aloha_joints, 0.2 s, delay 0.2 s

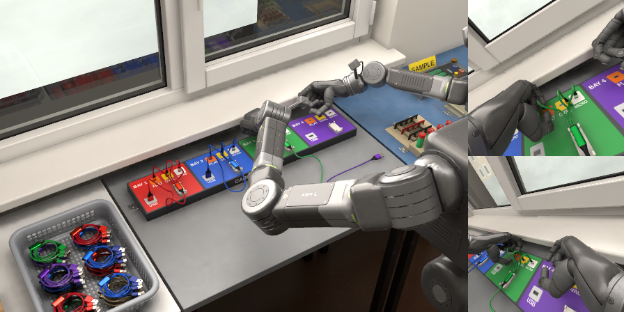R joints 63 24 -64 62 99 -35 16, 637 -19 79, -15 76 -63, 98 19 0, 6, tips 17 32 106, 18 62 108, 6 44 74, -10 41 66, -21 39 59. L joints 57 26 -56 77 32 -56 48, 650 122 37, 10 -20 -98, -100 0 -10, 6, tips 18 -32 107, 18 -62 108, 7 -43 74, -10 -40 66, -21 -40 59. Torso joints 243. Base. Camera -456 890 1160, 64 -39 -67, -52 -86 0
[0.992, 0.454, -0.977, 1.338, 0.566, -0.969, 0.833, 0.06, 0.018, -0.032, 0.107, 0.018, -0.062, 0.108, 0.007, -0.043, 0.074, -0.010, -0.040, 0.066, -0.021, -0.040, 0.059, 1.093, 0.420, -1.109, 1.074, 1.722, -0.617, 0.287, 0.06, 0.017, 0.032, 0.106, 0.018, 0.062, 0.108, 0.006, 0.044, 0.074, -0.010, 0.041, 0.066, -0.021, 0.039, 0.059, 0.243, 0.000, 0.000, 0.000]

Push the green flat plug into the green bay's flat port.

[0.994, 0.455, -0.975, 1.328, 0.573, -0.962, 0.824, 0.00, 0.018, -0.037, 0.107, 0.019, -0.053, 0.108, 0.006, -0.043, 0.074, -0.010, -0.040, 0.065, -0.021, -0.040, 0.059, 1.093, 0.420, -1.109, 1.074, 1.722, -0.617, 0.287, 0.05, 0.018, 0.032, 0.106, 0.018, 0.062, 0.108, 0.006, 0.043, 0.074, -0.010, 0.041, 0.065, -0.021, 0.039, 0.059, 0.243, 0.000, 0.000, 0.000]
